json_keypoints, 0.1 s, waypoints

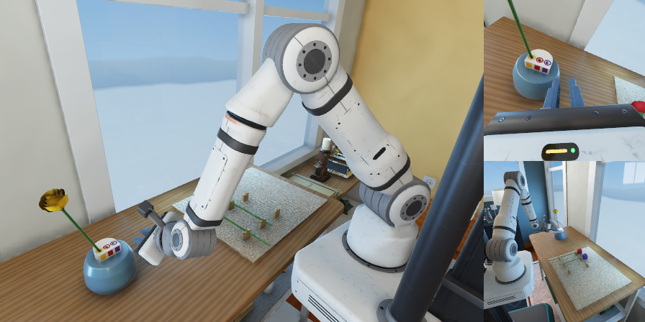R 413 468 138, 85 19 -49, 41 -83 37, 15. Camera -157 617 616, 71 -56 -43, -60 -80 4
{"arm": {"points": [311.2, 444.5, 196.9, 405.7, 482.5, 131.0, 420.0, 453.1, 144.1]}}

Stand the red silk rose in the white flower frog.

{"arm": {"points": [324.7, 402.7, 209.9, 405.4, 443.1, 128.5, 423.7, 411.6, 140.0]}}
